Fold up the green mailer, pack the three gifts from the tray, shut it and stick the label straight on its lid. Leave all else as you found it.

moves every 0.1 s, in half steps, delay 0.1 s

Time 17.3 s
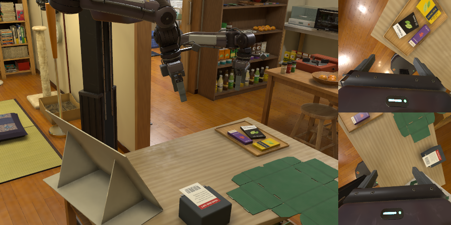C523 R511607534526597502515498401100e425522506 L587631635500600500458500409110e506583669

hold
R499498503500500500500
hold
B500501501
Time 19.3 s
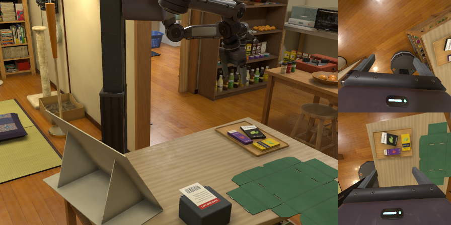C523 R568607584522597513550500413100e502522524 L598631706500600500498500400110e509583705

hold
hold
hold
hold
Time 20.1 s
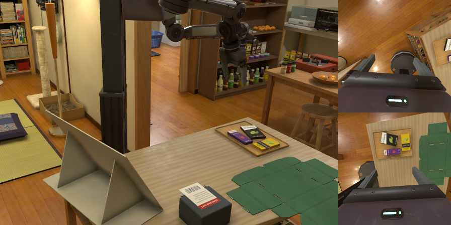C523 R569607584522597513550500413100e502523524 L598631706500600500498500400110e510582706

R499522503e505528502 L499522503e504524500
R496530502e504536500 L498530501e504534500
R496538502e504540500 L498538501e505538502
R496546502e505544502 L496546502e504540505
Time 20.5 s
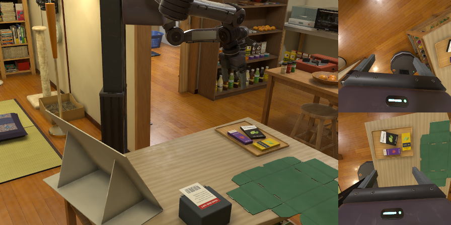C523 R569613584522597513550500413100e502528525 L598637706500600500498500400110e510587706

R499548503e505546502 L497550503e505538507
R499544503e505544502 L499546503e504538505
R499538503e505542502 L499538503e505538502
R498538501e504542500 L496538502e504538500
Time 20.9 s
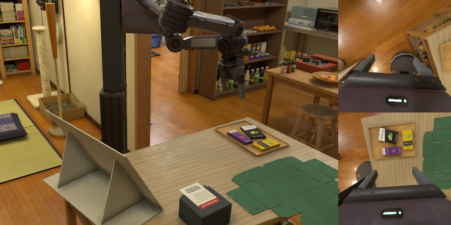C523 R569624584522597513550500413100e502537525 L598648706500600500498500400110e510596706

R496538502e503542501 L498538501e505538502
R496536502e503540501 L498538501e505538502
R498538501e505542502 L498538501e505538502
R498538501e505542502 L497538503e505538502
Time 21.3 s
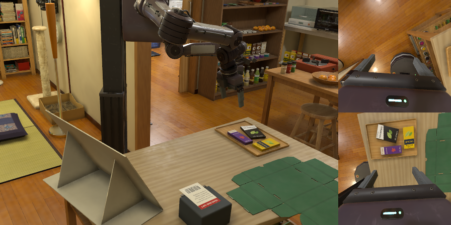C523 R569633584522597513550500413100e502546525 L598657706500600500498500400110e510605706

R499536503e505540502 L497536503e504538500
R497536503e505540502 L498538501e504538500
R496540502e503542501 L498540501e505538502
R498538501e503542501 L498538501e505538502
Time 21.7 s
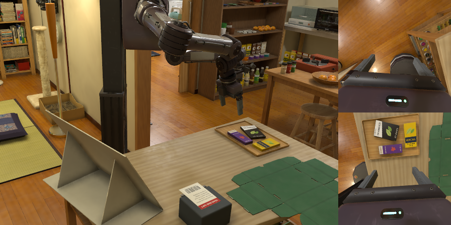C523 R569642584522597513550500413100e502555525 L598666706500600500498500400110e510614706

R498536501e505542502 L499536503e504538500
R499536503e505542502 L498538501e504538500
R499538503e505542502 L498540501e503538503
R496538502e503540501 L498538501e505538502
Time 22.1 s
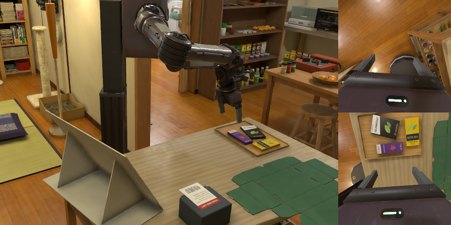C523 R569650584522597513550500413100e502564525 L598675706500600500498500400110e510623706

R496538502e503542501 L497538503e505538502
R498538501e505542502 L499538503e505538502
R499538503e505542502 L498538501e503538501
R499534503e504540500 L498534501e504538500
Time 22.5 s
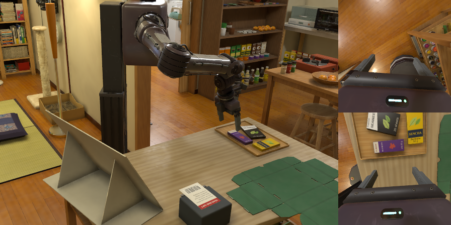C523 R569659584522597513550500413100e502573525 L598684706500600500498500400110e510632706

R498528501e503538501 L498528501e506538498
R498518501e503530501 L498518501e506530498
L498508501e504514500
hold
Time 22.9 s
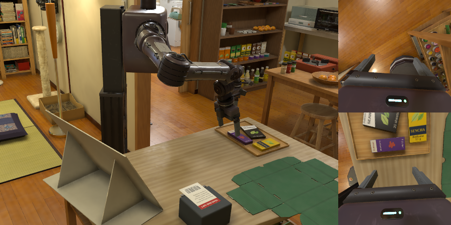C523 R569665584522597513550500413100e502581525 L598689706500600500498500400110e510640706

hold
hold
R499508503
R506540508
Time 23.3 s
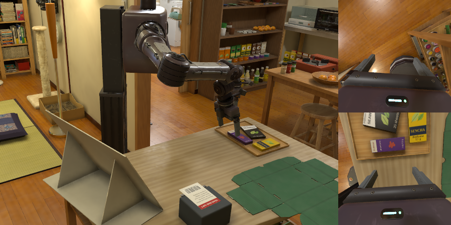C523 R569665584522597513550500413100e502581525 L598689706500600500498500400110e510641706

R512572514
R516578517
R516568517
R518540516
